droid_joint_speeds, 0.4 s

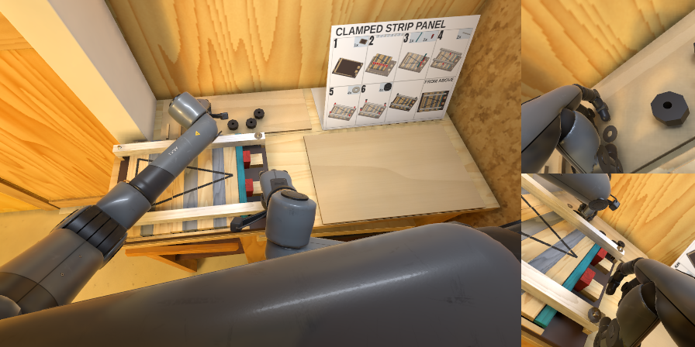R joints -4 40 -66 136 -25 -89 78, 322 -78 105, 0 1 -100, 99 -13 0, 19, tips 17 22 108, 26 71 109, 6 43 74, -13 40 66. L joints 34 13 -46 63 6 -51 50, 660 54 8, 0 -1 -100, -100 7 -1, 20, tips 17 -21 107, 26 -71 109, 6 -44 75, -13 -40 67. Torso joints 834. Base. Head -12 63. Camera 111 -13 679, 44 -9 -89, -21 -98 0

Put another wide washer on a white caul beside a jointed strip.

[0.00, 0.00, 0.00, 0.00, 0.00, 0.00, 0.00, 0.80, 0.000, 0.000, 0.000, 0.000, 0.000, 0.000, 0.000, 0.000, 0.000, 0.000, 0.000, 0.000, 0.00, 0.00, 0.00, -0.01, 0.00, 0.00, 0.00, 0.88, 0.000, -0.012, 0.000, -0.002, 0.019, -0.001, 0.000, 0.000, 0.000, 0.000, 0.000, 0.000, 0.000, 0.000, 0.000, 0.000, 0.00, 0.00]
